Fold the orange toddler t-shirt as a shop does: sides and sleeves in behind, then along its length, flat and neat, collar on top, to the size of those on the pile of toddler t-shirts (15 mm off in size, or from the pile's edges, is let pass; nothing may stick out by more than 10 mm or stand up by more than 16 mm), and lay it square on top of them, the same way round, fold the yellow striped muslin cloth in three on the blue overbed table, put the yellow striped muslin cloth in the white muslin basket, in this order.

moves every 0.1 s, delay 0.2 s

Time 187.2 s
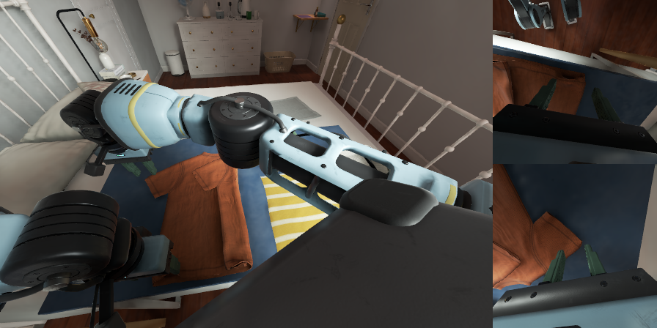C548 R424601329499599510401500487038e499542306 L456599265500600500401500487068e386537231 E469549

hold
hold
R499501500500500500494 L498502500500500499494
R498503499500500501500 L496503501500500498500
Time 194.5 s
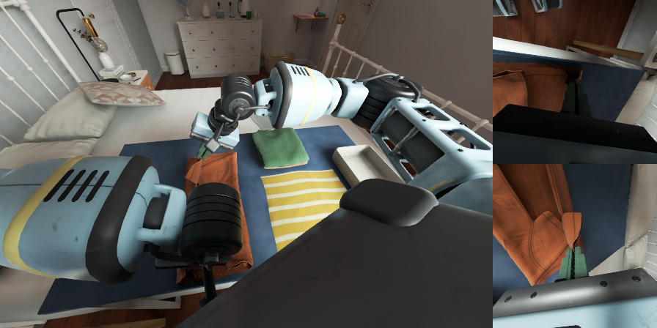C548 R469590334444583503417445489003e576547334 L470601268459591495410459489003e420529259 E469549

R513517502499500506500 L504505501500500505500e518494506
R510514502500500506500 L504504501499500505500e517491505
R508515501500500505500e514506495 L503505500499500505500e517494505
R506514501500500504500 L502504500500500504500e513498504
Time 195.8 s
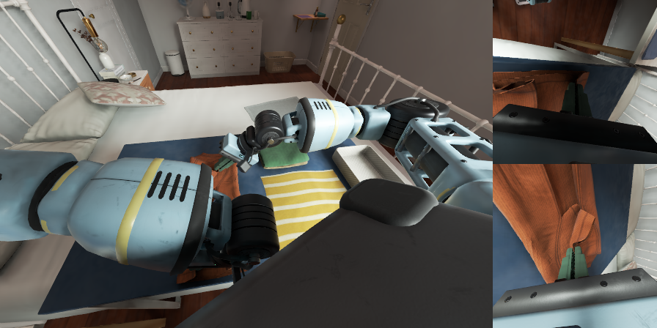C548 R477603335432573502427432490003e591555329 L473605268446584493417445490003e433526264 E469549

R503495500500500498527 L501496500501500497527
R506491500500500496500 L503492501501499494500
R509491501500500495500 L505492501501499492500
R511495501500500494500 L507495501501500491500
R513497502501500491500 L510497501502500490500
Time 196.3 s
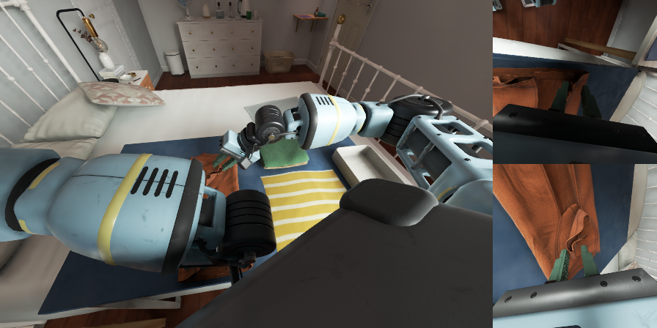C548 R479601336435576502424436490030e592553329 L475603268452588494413452488030e430525263 E469549

R515498502501500489500 L512498501502500489500
R515496502501500488500 L513497502501500489500
R513494501502500486500 L513495502501500489500
R509490501502500485500 L511491502502500488500
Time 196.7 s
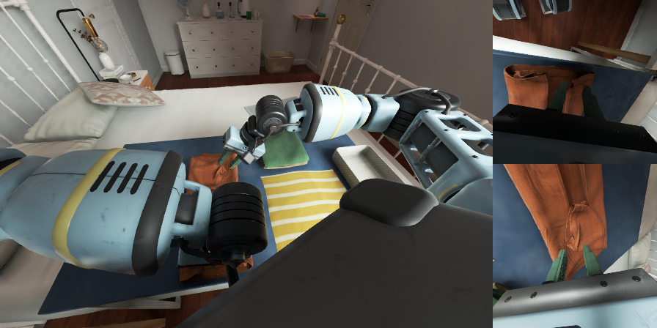C548 R485599337447585503415448489030e591549330 L480601269467594496407467488030e425526261 E469549

R505486500502500485500 L507487501502500488500
R499482500502500485500 L501483500501500490500
R494480499501500485500 L497481499501500491500
R490481499501500486500 L492481499501500491500
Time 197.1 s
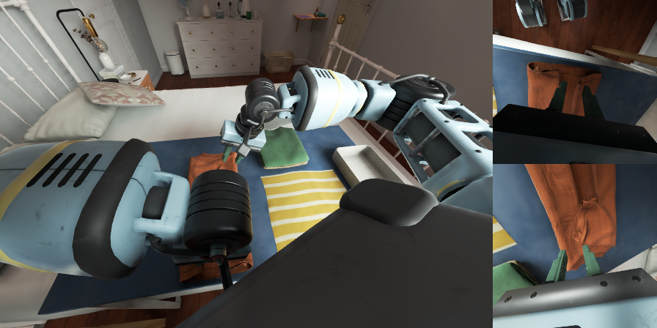C548 R488593337468594506406468488030e583543333 L483596269483599498402483487030e417526258 E469549

R488484498502500487500 L490484498501500491500
R492491498501500492500 L493491499
hold
R501500501500500500500 L501500501500500500500
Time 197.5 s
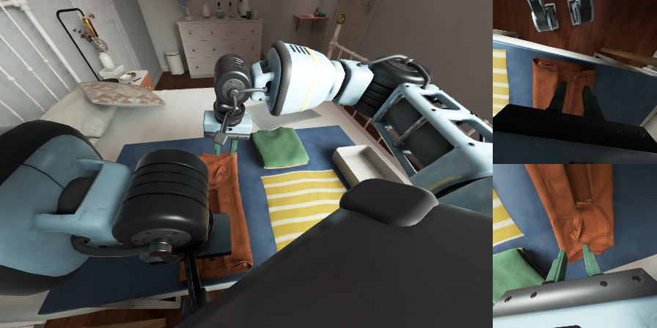C548 R484587336485598508402486487030e570537335 L480589269495600500401495487030e408525252 E469549

hold
R499500499
R495502498500500499500
R492503497499500498500e489496500
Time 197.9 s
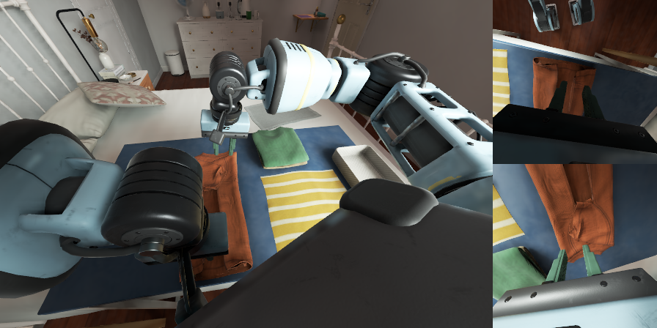C548 R484587336485599508402486487030e569537335 L479589269495600500401495487030e408525251 E469549

R489504497498500497500
R487505497499500497500
R486509495498499497500
R486509496498499496500
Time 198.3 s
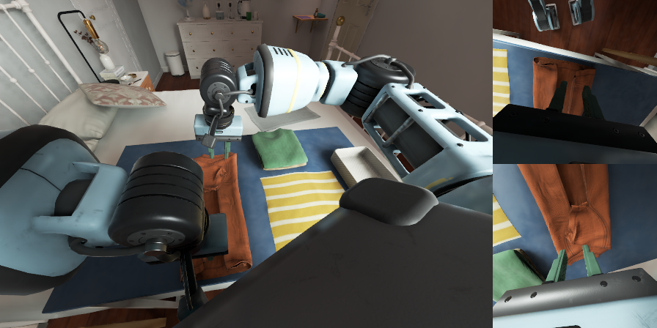C548 R479591335489599507401490488030e562538335 L479591269495600499401495487030e407526252 E469549

R488511497498500495500
R490513497498500496500
R492515497498500497500
R494517498498500497500
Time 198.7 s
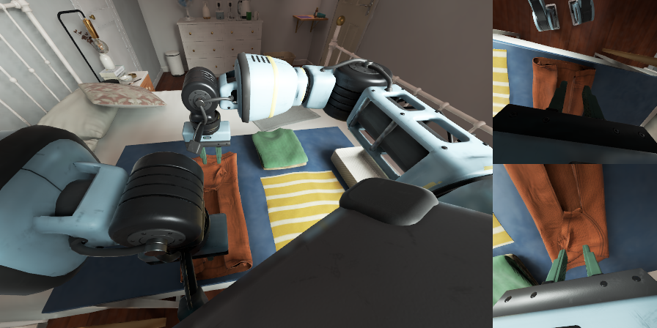C548 R474595334495600503401496487030e554540335 L479591269495600500401495487030e408526252 E469549

R496519499498500497500
R498519500498500498500
R501517501499500499500
R503516500
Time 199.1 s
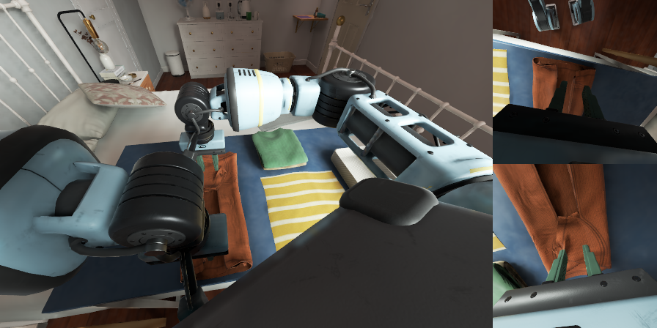C548 R472603333499600500401499487030e549544334 L479591269495600500401495487030e408526252 E469549

R505513500
R506510501
R504505501
hold
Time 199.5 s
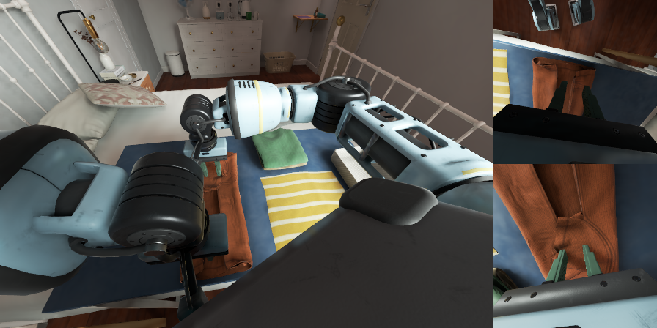C548 R474609334500600500401500487030e551547334 L479591269495600500401495487030e407526252 E469549

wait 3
R500501500
hold
hold
R500501500
hold
hold
R500501500
hold
hold
R500501499
R500501498
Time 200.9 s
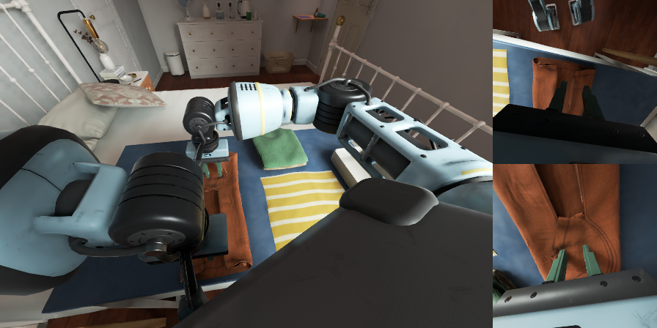C548 R474609334500600500401500487030e551547334 L479591269495600500401495487030e407526252 E469549

R500501496
R501501495
R501501494
R501501493
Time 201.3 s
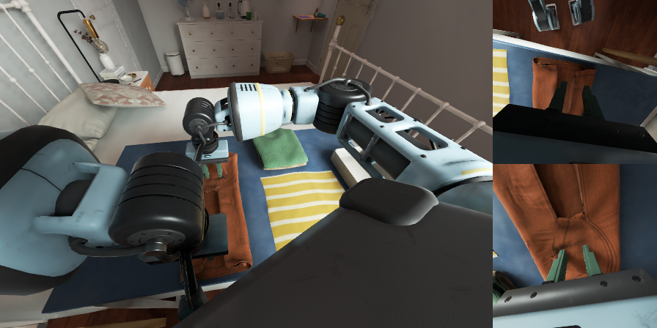C548 R474609332500600500401500487030e551547334 L479591269495600500401495487030e407526252 E469549

R501501492
R501501492
R501501492
R501501492
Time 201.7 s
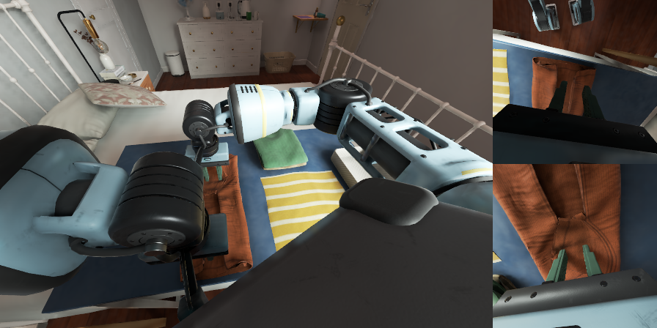C548 R474609329500600500401500487030e551547334 L479591269495600500401495487030e407526252 E469549

R501501492
R501501492
R501501493
R501501494
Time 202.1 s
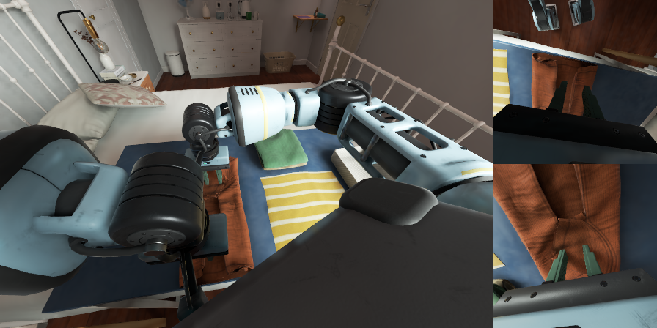C548 R475609326500600500401500487030e551547334 L479591269495600500401495487030e407526252 E469549

R501501494
R501501495
R501501497
hold
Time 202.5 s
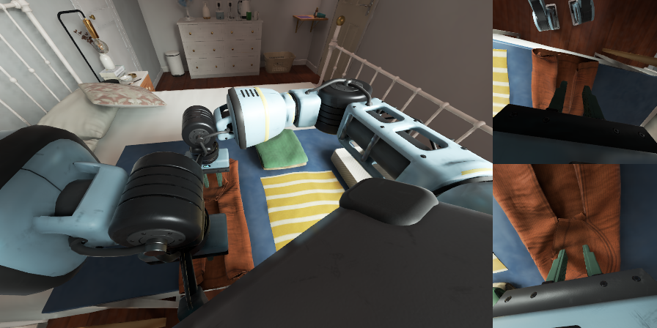C548 R475609323500600500401500487030e551547334 L479591269495600500401495487030e407526252 E469549

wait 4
L502503500500500500540
L504505500500500499540
L506508501500500498540
L507510501500500498535
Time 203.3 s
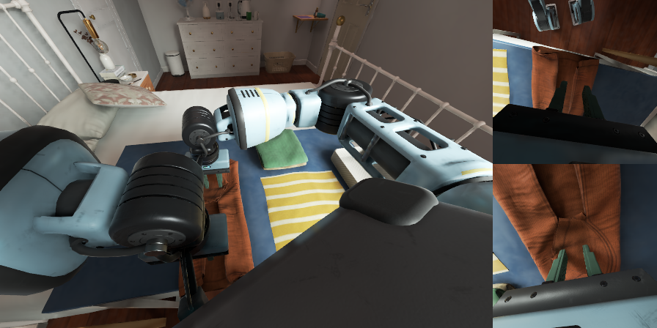C548 R475609323500600500401500487030e551547334 L480592269495600500401495487038e408527252 E469549

L507512501
L506513501500501499500
L505514500500501498500
L504515500
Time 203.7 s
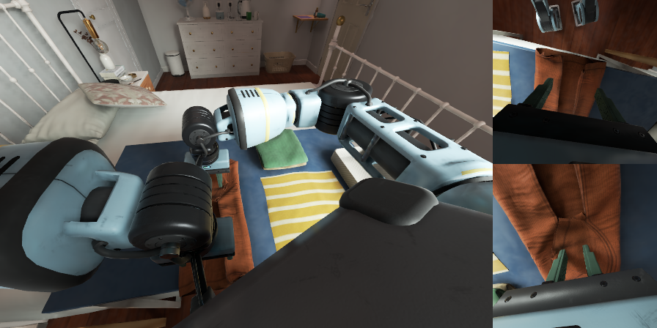C548 R475609323500600500401500487030e551547334 L483596270497600500401497487080e410530254 E469549

L502516500
L502516501
L502515501500500499500
L501514500
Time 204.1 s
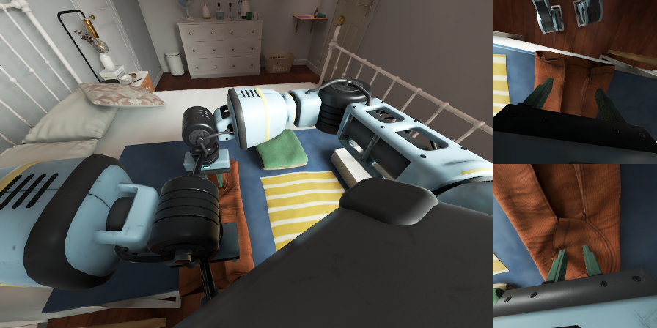C548 R475609323500600500401500487030e551547334 L484603270499600499401499488080e410535255 E469549

L500512500
L500509500
hold
hold
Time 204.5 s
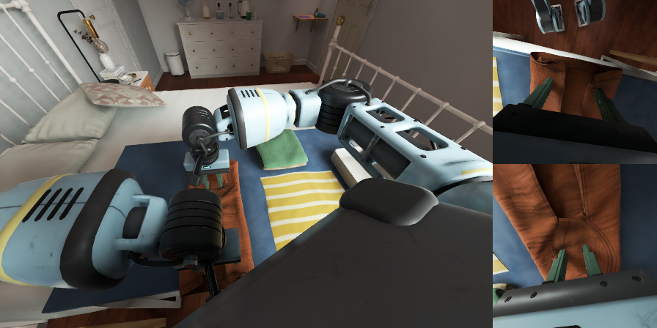C548 R475609323500600500401500487030e551547334 L485609270500600500401500488080e410539255 E469549

hold
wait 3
L500501501
hold
L500502500
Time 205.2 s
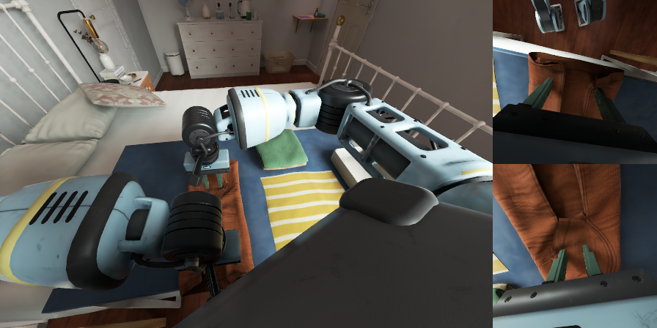C548 R475609323500600500401500487030e551547334 L485609270500600500401500488080e410539255 E469549

hold
hold
L500501499
L501501497
L501501495
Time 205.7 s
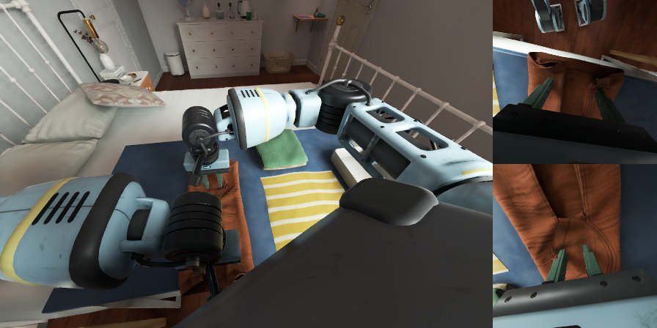C548 R475609323500600500401500487030e551547334 L485610270500600500401500488080e410539255 E469549

L501501495
L500501495
L500501495
L500501495
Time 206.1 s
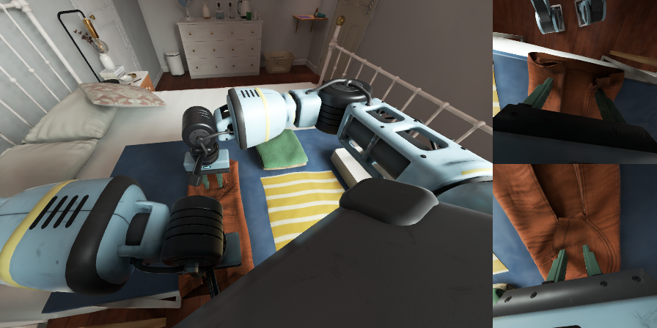C548 R475609323500600500401500487030e551547334 L485610268500600500401500488080e410539255 E469549

L500501495
L501501495500500500500
L501501495
L500501496
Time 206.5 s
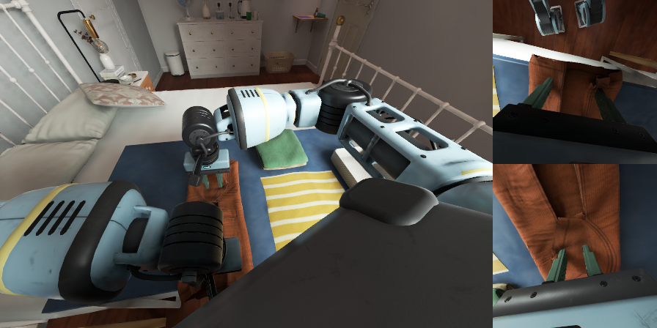C548 R475609323500600500401500487030e551547334 L485610266500600500401500488080e410539255 E469549

L500501498
hold
hold
hold
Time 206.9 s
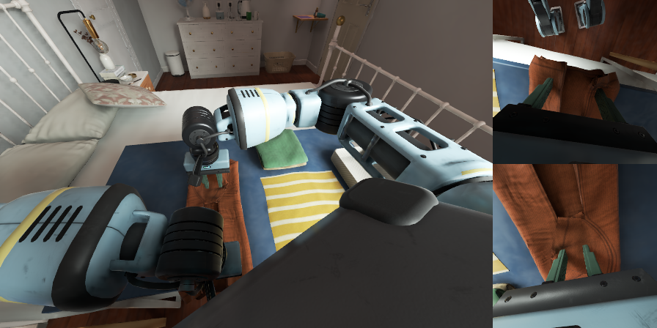C548 R475609323500600500401500487030e551547334 L485610265500600500401500488080e410539255 E469549

hold
R500496500500500500516 L500496499500500500496
R500490500 L499491499
R501485500 L498486500500499500496
R502483500500501500500 L498484500
R503483500500505500500 L498483500500497499496
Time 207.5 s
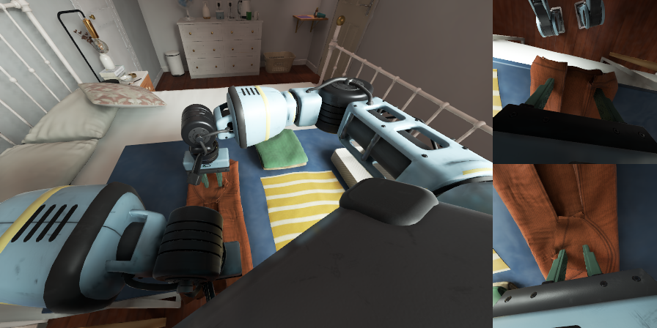C548 R475607323500600500401500487030e552546335 L485607265500600500401500487073e409537255 E469549

R504483500500509501500 L497484500500494499500
R506483499500511502500 L495484501500492499496
R509483498499511502500 L493484502500491498500
R511485498499511501500 L492484502500490498496
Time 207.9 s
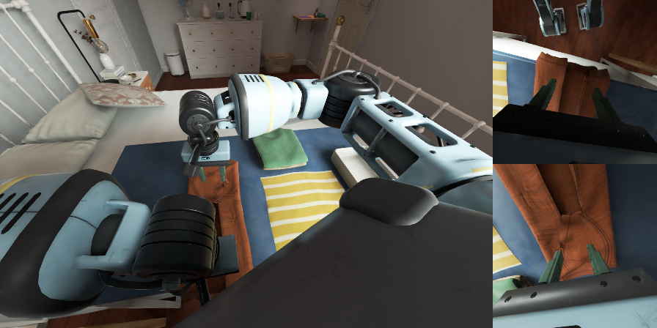C548 R477599323499600500400499496046e555542335 L484600265501600500402501481065e407534253 E469549

R512486498499511501500 L491486503500490498500
R513488498499511502500 L491488503500491498496
R514491497499510502500 L491489504500492498500
R514493496500509501500 L491491504499493499496
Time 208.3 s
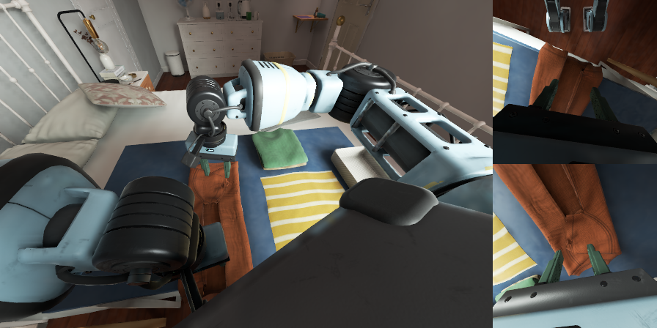C548 R482593322496600499401496513046e561540335 L480594266504600500406504467057e402531248 E469549

R513495497500508501500 L490494504499493499500
R511498498500507501500 L491496503500494499496
R509499498499506501500 L494498502500495499500
L497499501500497499497
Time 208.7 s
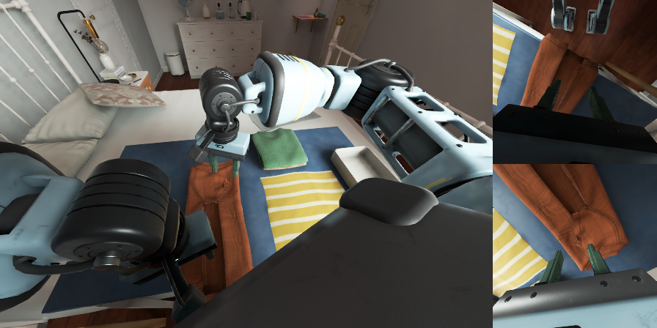C548 R488590321493600500404494526046e567539335 L476590268506600500410506457049e398530245 E469549

R502500500
hold
hold
hold
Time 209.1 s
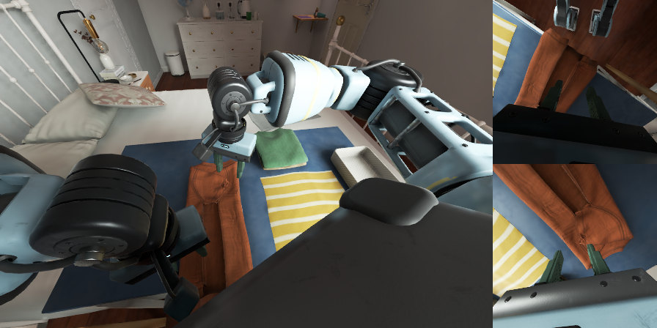C548 R489590320493600499405493530046e569539335 L475590268507600501412507453046e397530244 E469549

B496503495
B488509485
B480517474
B473523465
B467528458
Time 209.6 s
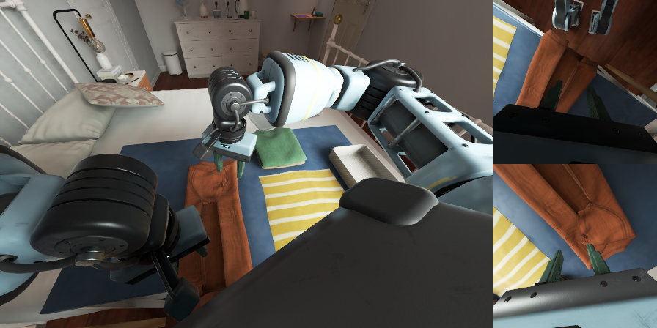C548 R489590320493600499405494530046e570539332 L475590268507600500412507453046e398530243 E469549

B463532452
B460535448
B458537446
B458537446
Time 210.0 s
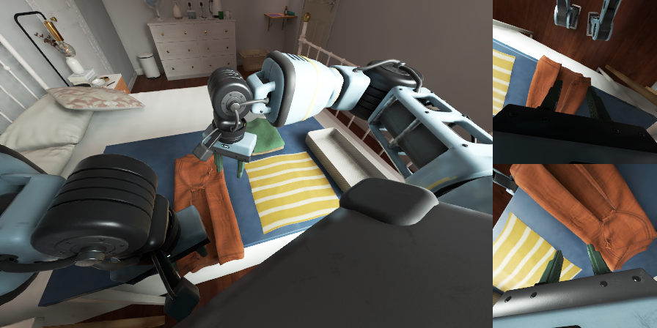C548 R489590320493600499405493530046e571539331 L475590268507600500412507453046e398530243 E469549

B461535448
B464531452
B469527459
B474522467
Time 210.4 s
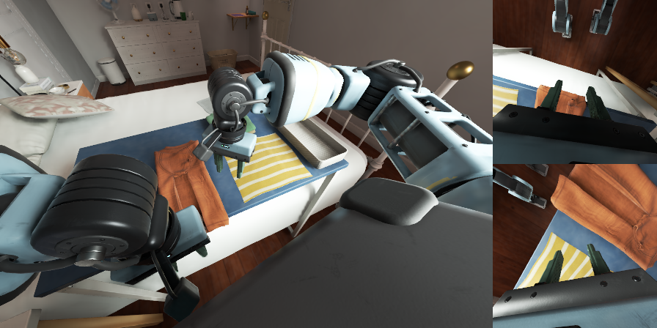C548 R489590320493600499405493530046e571540332 L475590268507600501412507453046e398530244 E469549

B481515476
B489508486
hold
hold
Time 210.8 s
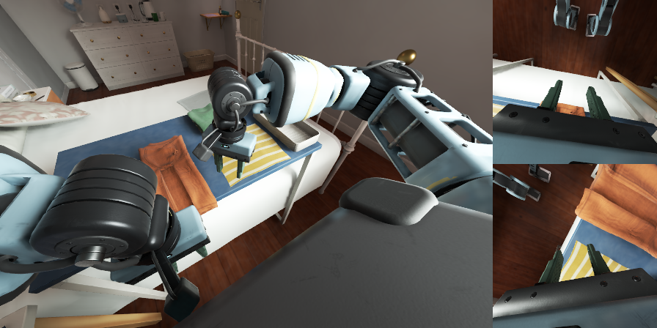C548 R489590321493600499405493530046e569540335 L475590268507600501412507453046e397530245 E469549

hold
hold
hold
hold
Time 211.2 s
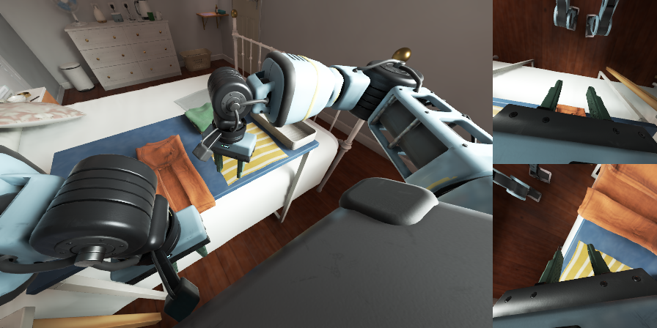C548 R489590320493600499405494530046e569539335 L475590268507600501412507453046e397530244 E469549

hold
R501500499500502501500e504506501 L495500500500497500500
R502499497500504503500e505504500 L490500499500493499500
R502499496500505504500 L487499499500492499500
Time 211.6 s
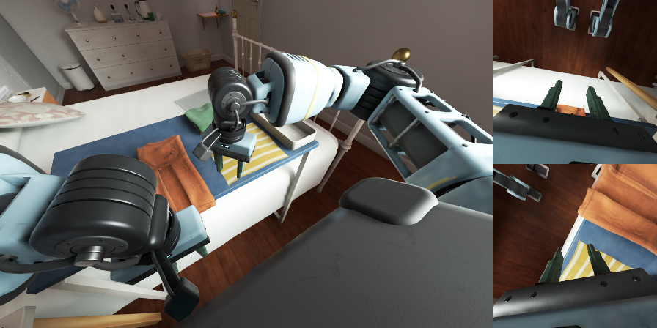C548 R489589320493600499405493530046e569540335 L475589268507600501412507453046e397531243 E469549

R501498497500506504500 L486498499501491499500
R502501496500506504500 L486501499500491499500
R501500496500506504500 L486501500500490499500
R501500495500507504500 L485500501500489499500
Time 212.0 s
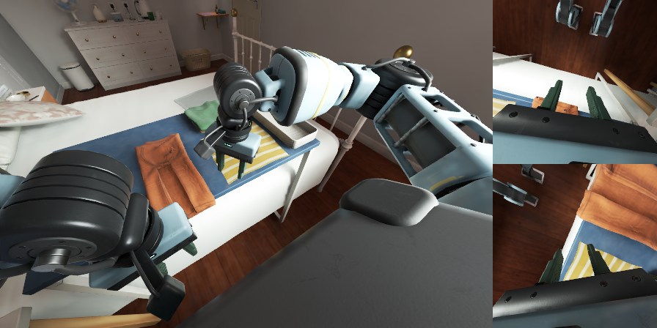C548 R491587318487599500408488538046e573539335 L469587267509600502419509442046e392530237 E469549

R501500495500507505500 L485500501501489499500
R501500496500507505500 L485500501501489498500
R500500497500508505500 L485500501500488498500
R499500497500507506500 L486500501500487498500
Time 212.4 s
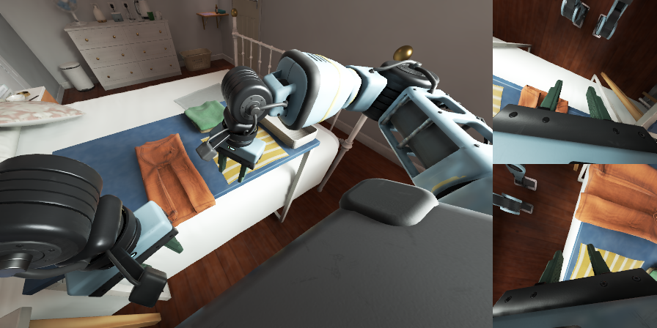C548 R491587316480598502414482547046e577540334 L463588267510599504429510430046e387531231 E469549

R499500496500506506500 L486500502500487499500
R498501497501505506500 L487500503500487499500
R497502497501504507500 L487500504501487498500e494498487
R496502496501504507500 L488500505501486498500
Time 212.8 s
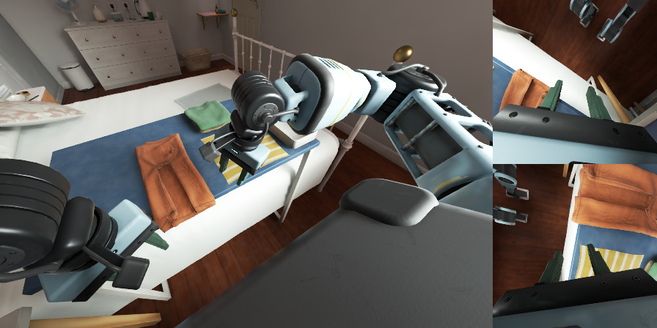C548 R491587315472596504421475555046e580541333 L457587268512599507444512418046e383532225 E469549

R496502495500505507500 L489499506500486499500
R495503495500505507500 L491500507500486499500
R494504495501505507500 L492500508501486498500
R493504495501504507500 L493500509504486497500
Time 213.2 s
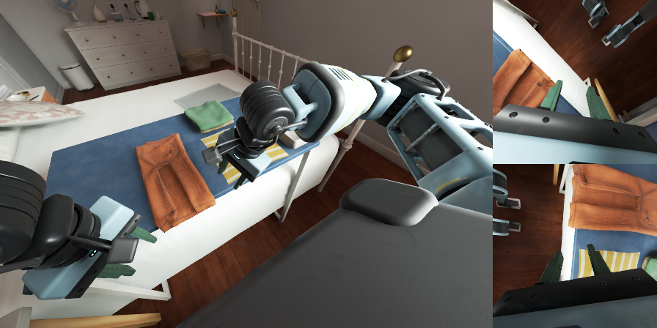C548 R489588313463593507428466560046e583544333 L452587270512599509463513408046e381532221 E469549

R494504495501504507500 L494501509506486496500
R493504495501505507500 L495502510508486496500
R493505495501505506500 L496502511510486495500
R493505495501504507500 L496503511510486495500
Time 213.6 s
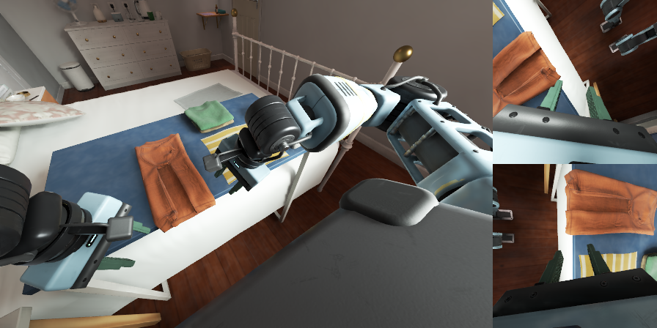C548 R486590311454588511436458565046e583547333 L449588274515597519484521403046e379534217 E469549

R493504495500504507500 L496504511510486495500
R494504496500504506500 L497505511510486496500
R493504496501504505500 L498505511510487496500e498506494
R493505496501503505500 L498506511509487496500
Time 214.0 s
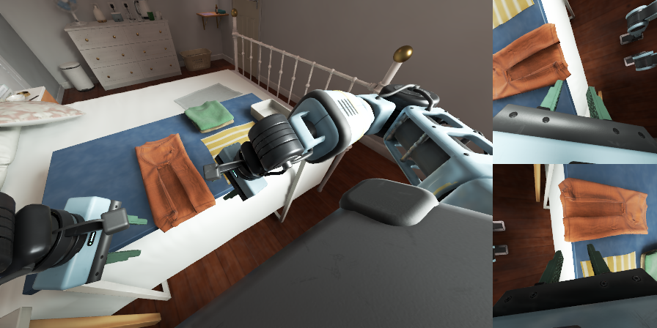C548 R483592308446583515445452568046e583551332 L447589279516592536507535407046e377538212 E469549

R493505497501502504500 L498506510509488496500
R494505497501501503500 L500507508508489496500
R493505497501501503500 L501506508508490496500
R493506498501501503500 L502506508507492497500
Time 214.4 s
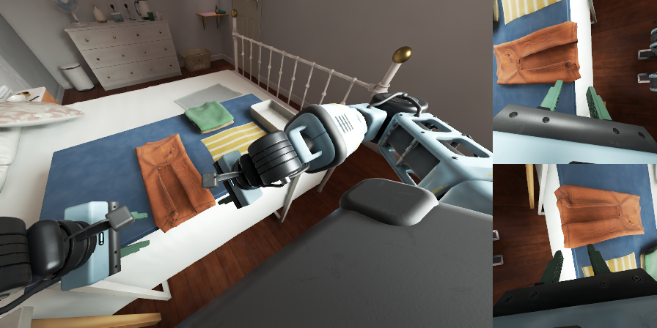C548 R480595307442579518451448570046e580555332 L446592284513585551526546415046e376543211 E469549

R494506498501502502500 L503507508506494498500
R494505498501502502500 L504509507506496499500
R494504498501501503500 L504509507506496499500
R494504499e496503501 L505509507505496498500
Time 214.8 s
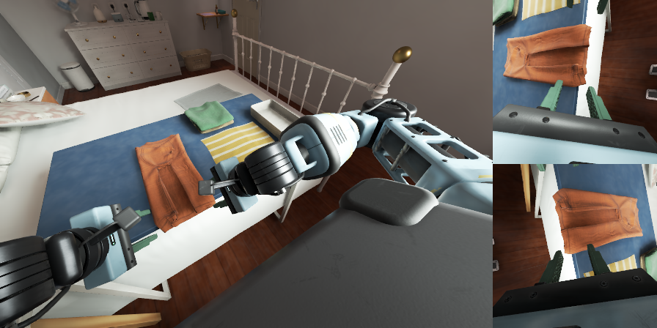C548 R477597306439577521454445570046e577558332 L448595287511579560537553424046e377549212 E469549

R495504499500501502500e495502501 L505508506504497498500
L503505503503498499500
hold
R500500500 L500500500
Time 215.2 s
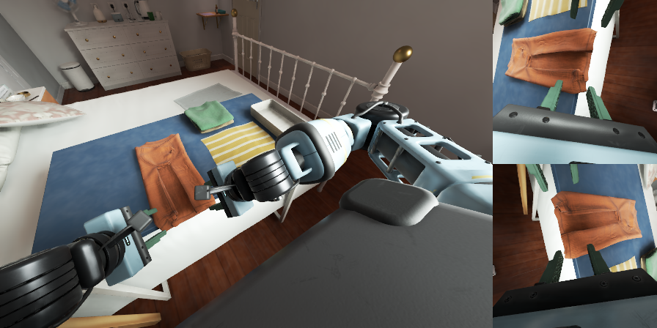C548 R475598305437574522457443570046e576559332 L450598289509575566542557430046e378553214 E469549

hold
hold
hold
R500502500501500500520 L500502500500500500520
R499504501 L500504501501500501500
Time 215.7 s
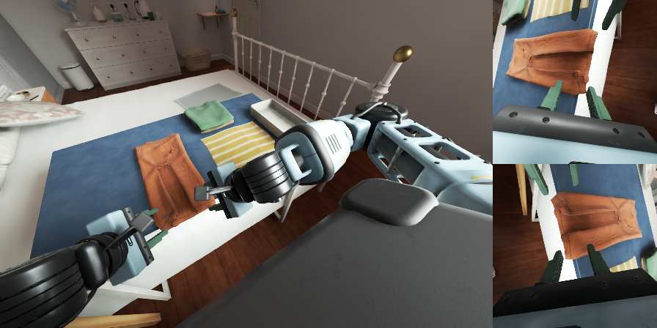C548 R475598305437574522457443570046e576559332 L450598290509574567543558430046e378553214 E469549

R499505501502500501500 L500505502
R498506501 L500506502501500501500
R499507501502500501500 L500507502502500501500
R498508501502500501500 L500508503502500501500e502504502
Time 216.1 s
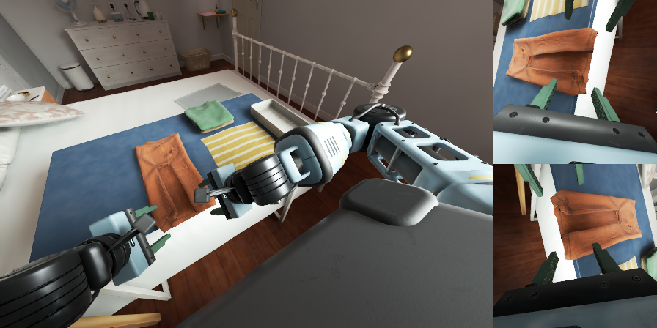C548 R475600305436573524458441569066e576561332 L450600290508573567542559431066e379555214 E469549

R498509502503500502500 L500509503502500502500e502504503
R498509502503500502500 L500509503503500502500
R499510502503500502500 L500510503503500502500
R498511502503500502500 L500511503503500502500
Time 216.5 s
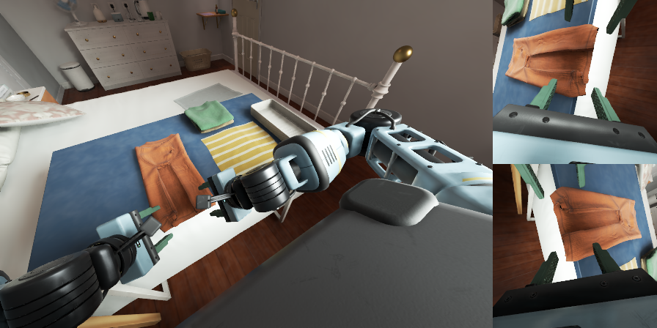C548 R474603306435571526459438567066e576564331 L450604291507571570541562433066e379558215 E469549

R498511503504500502500 L500511503503500502500
R498509503504500502500 L499509503504500502500
R498506503503500502500 L498506504504500502500
R498504504503500502500 L497504504503500502500
